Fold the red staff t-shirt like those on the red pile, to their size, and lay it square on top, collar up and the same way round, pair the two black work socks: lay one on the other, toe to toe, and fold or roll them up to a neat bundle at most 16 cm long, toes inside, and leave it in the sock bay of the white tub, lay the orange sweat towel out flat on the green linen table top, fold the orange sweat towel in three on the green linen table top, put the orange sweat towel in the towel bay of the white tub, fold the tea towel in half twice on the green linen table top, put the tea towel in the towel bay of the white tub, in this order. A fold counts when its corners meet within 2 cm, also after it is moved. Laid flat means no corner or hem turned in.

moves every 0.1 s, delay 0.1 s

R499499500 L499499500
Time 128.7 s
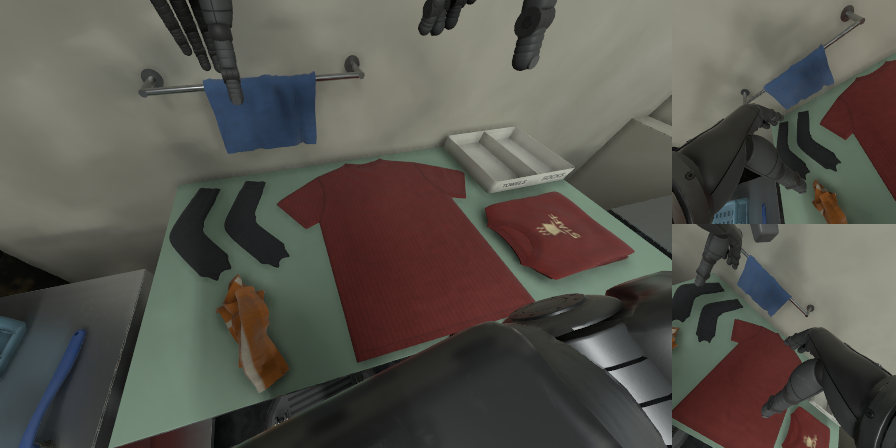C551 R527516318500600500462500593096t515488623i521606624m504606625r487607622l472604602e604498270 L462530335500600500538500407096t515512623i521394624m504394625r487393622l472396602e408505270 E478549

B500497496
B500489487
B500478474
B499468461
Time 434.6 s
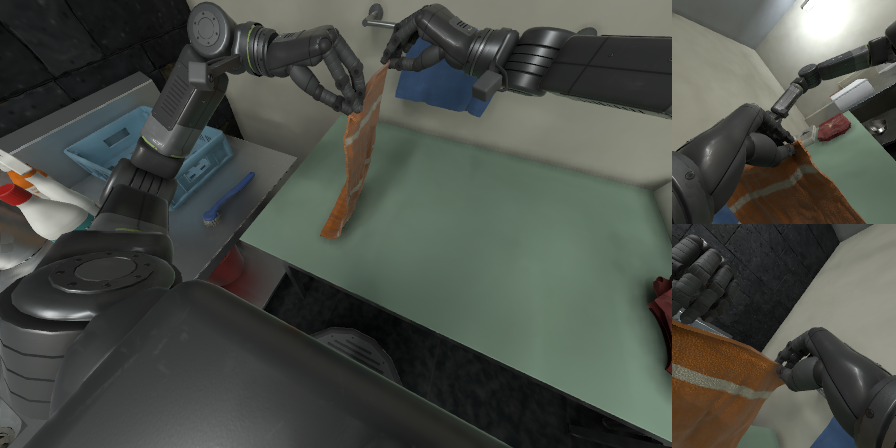C556 R522550375439563549451422539000t515546622i524556626m503555625r487550622l473552609e593525274 L502550338570568477435573521000t517460624i523446627m503449626r487453622l473451609e403582323 E526554

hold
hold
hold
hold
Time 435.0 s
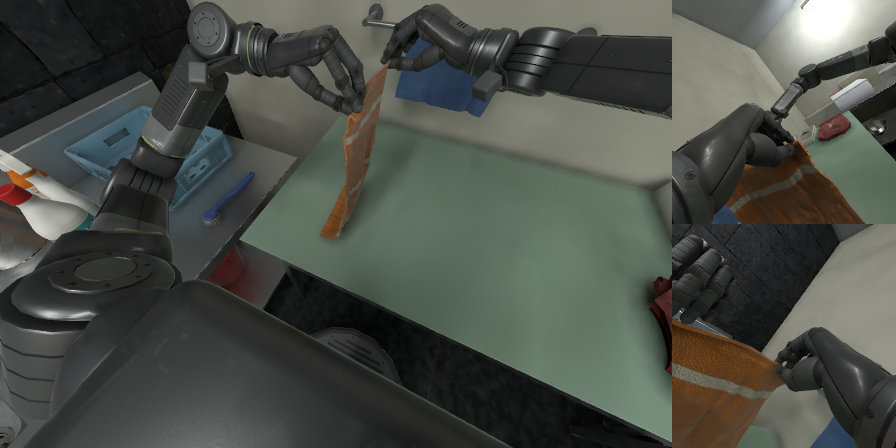C556 R522550375439563549451422539000t515546622i524556626m503555625r487550622l473552609e593525274 L502550338570568477435573521000t517460624i523446627m503449626r487453622l473451609e403582323 E526554

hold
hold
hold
R501499498 L501499498500500501500
R504501497 L504502497
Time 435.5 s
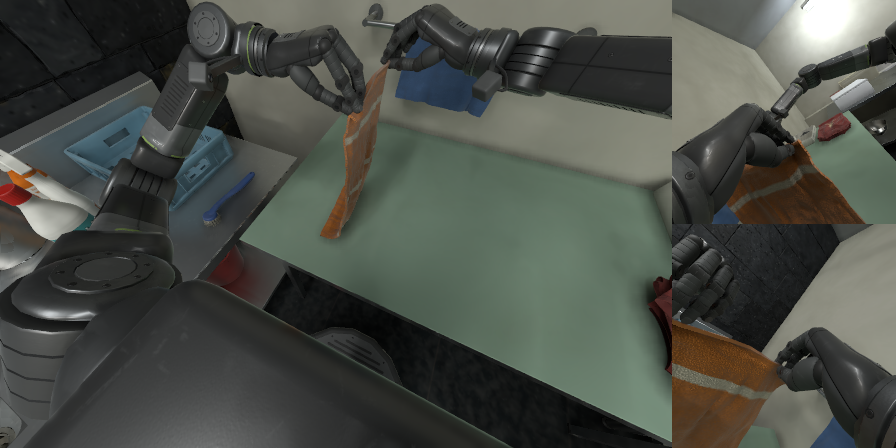C556 R522550375439563549451422539000t515546622i524556626m503555625r487550622l473552609e593525274 L502550338570568477435573521000t517460624i523446627m503449626r487453622l473451609e403582323 E526554

R507505496500499499500 L507505495501500502500
R514511493499499498500e504498496 L514511492501500503500
R519517490498499498500 L520516489502500505500
R524522487498500498500 L525522486502500506500
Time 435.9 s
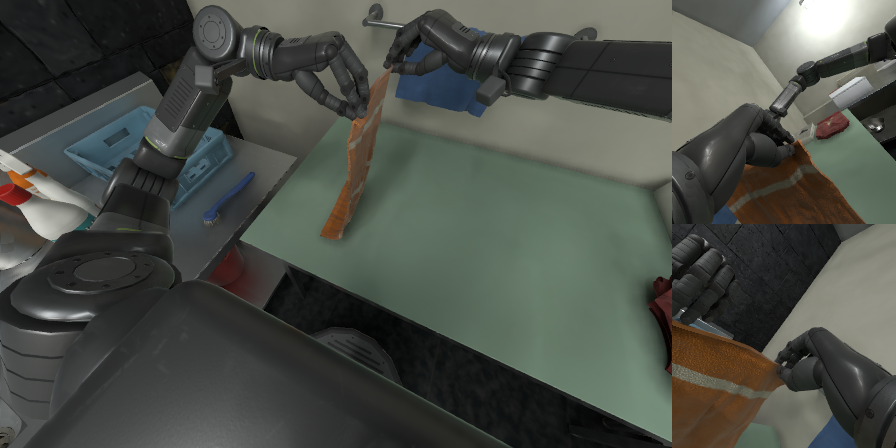C556 R524553374440564548450423539000t515546622i524556626m503555625r487550622l473552609e594525274 L504553337568570478434572521000t517460624i523446627m503449626r487453622l473451609e404582323 E526554

R526525486497500497500 L527524485502500506500
R528525486498499497500 L528525485502500506500
R527525486498499497500 L527525486503500506500
R526526487497499497500 L527526486503500506500
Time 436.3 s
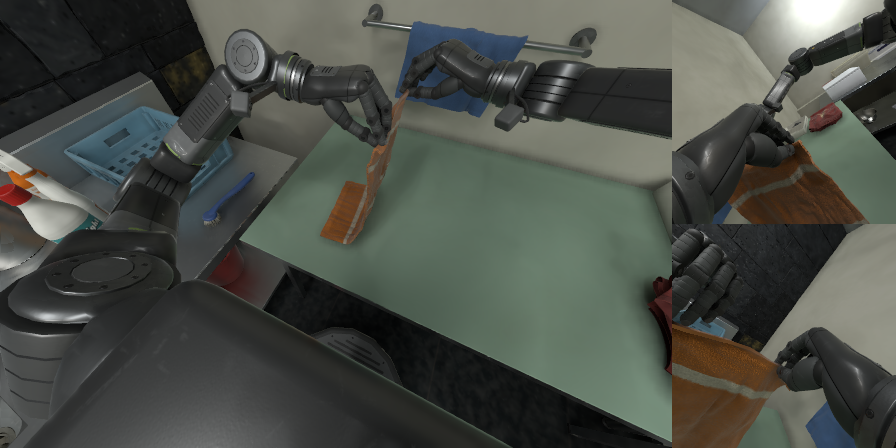C556 R534562370442567546447426541000t515546622i524556626m503555625r487550622l473552609e600527270 L514562333562575479428566523000t517460624i523446627m503449626r487453622l473451609e408584326 E526554

R526526487497499496500 L527526485503500507500
R526525487497499496500 L527525485502500507500
R527526486498499497500e513511491 L527526485502500507500
R526525486498499497500e513513492 L528526485502500506500
